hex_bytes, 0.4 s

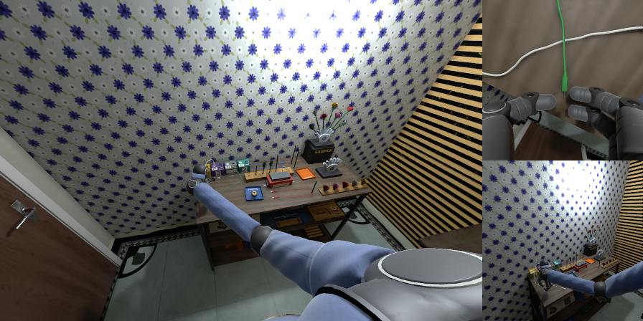R -232 852 673, -3 100 7, 57 7 -82, 18, tips 0 -21 159, 15 19 160, -15 19 160. Base. Head -20 38. Camera 898, 0 62 78, 100 0 0

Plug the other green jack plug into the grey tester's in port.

91C81C98273C7E37A6E21800800800800800800800800800800800800800800
